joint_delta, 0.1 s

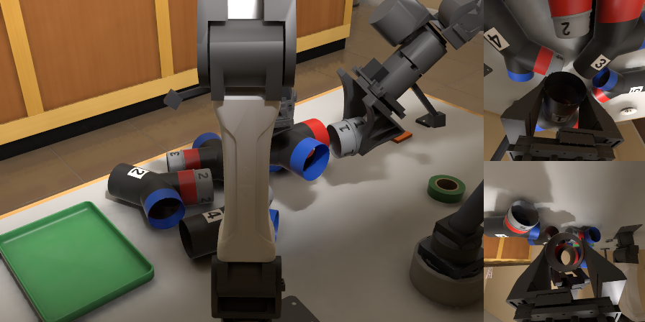R joints 54 -18 131 25 80 -23, 240 -34 110, 26 64 -73, -96 23 -14, 59. L joints 33 3 102 74 78 -97, 312 144 110, -11 -18 -98, 77 -64 4, 61. Camera -314 537 545, 72 -45 -53, -53 -85 0

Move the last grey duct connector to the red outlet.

R490511484515487465490 L500523475516495423490
